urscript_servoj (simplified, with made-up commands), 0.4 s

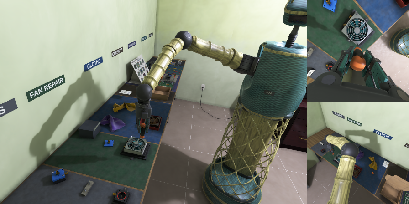R joints 118 42 30 72 -54 -61 -40, 871 -514 235, 1 0 -100, -76 64 0, 31. Torso joints 820. Base. Camera 1503 0 858, -71 -51 -48, -60 79 6
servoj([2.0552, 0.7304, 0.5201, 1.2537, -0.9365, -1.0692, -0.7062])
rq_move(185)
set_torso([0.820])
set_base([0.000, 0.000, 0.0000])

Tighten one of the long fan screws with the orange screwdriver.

servoj([2.0913, 0.6623, 0.3882, 1.2496, -0.7991, -1.0105, 0.1125])
rq_move(255)
set_base([0.000, 0.000, -0.0001])
